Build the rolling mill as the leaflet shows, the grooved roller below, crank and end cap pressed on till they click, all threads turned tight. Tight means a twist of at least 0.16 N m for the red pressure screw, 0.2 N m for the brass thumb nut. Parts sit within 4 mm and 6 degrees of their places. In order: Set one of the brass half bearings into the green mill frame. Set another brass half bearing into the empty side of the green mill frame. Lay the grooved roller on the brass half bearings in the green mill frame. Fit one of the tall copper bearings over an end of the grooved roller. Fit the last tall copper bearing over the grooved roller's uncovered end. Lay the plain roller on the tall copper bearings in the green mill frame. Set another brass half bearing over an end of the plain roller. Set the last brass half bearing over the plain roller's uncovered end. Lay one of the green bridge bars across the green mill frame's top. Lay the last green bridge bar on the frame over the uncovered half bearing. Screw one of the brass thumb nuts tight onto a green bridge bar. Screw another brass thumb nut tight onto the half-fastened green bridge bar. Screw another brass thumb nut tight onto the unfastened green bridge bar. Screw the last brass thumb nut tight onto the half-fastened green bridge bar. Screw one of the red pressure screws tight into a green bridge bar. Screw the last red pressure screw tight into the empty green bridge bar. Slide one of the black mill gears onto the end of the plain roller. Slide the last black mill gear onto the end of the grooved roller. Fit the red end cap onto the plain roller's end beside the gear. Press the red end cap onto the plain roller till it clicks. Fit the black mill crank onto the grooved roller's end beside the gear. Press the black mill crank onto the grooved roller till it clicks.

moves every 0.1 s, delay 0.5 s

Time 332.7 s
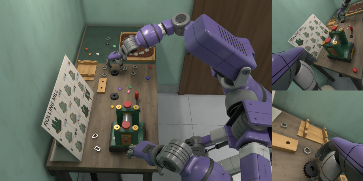C548 R467762533501600500409501541055t515512624i524582625m506582625r490540566e559692541 L509705354500600500575500434096t515512623i521394624m504394625r487393622e584688304

R497505498
R498506499
R499506499
R500505500
R500506500
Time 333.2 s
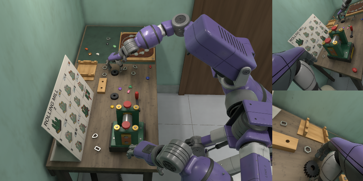C548 R467765534500600500409500541055t515512624i524582625m506582625r490540566e559692541 L509705354500600500575500434096t515512623i521394624m504394625r487393622e584688304

R500506500
R500506500
R500504500
hold
hold
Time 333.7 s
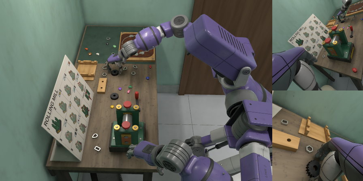C548 R466768533500600500409500541055t515512624i524582625m506582625r490540566e558694540 L509705354500600500575500434096t515512623i521394624m504394625r487393622e584688304

Rt500502500i500499500m500499500
Rt500507500i500494500m500494500
Rt500513500i500488500m500488500
Ri500488500m500488500
Rt500510500i500489500m500489500
Rt500504500i499499500m500498499r500500499
Rt502517496i498496498m500494497r500500497
